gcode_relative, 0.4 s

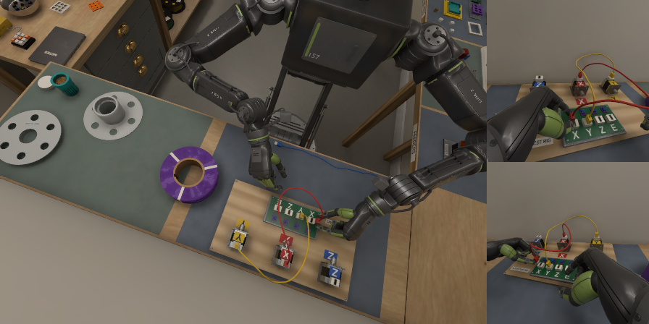R 488 -17 90, 6 71 -70, 100 -4 5, 13, tips 15 27 124, 15 67 125, 6 43 74, -10 40 66, -21 39 60. L 557 131 65, 7 -70 -71, -100 -10 -1, 2, tips 13 -35 125, 15 -60 127, 7 -45 63, -10 -43 56, -22 -41 51. Base. Camera 703 -105 717, -35 -5 -94, -33 94 7

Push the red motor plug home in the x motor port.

T1 G91 G1 X0.0 Y0.0 Z0.0 A0.0 B0.0 C0.0 S12.9
T2 G91 G1 X-0.4 Y-5.8 Z-3.9 A0.0 B0.1 C-0.5 S0.3
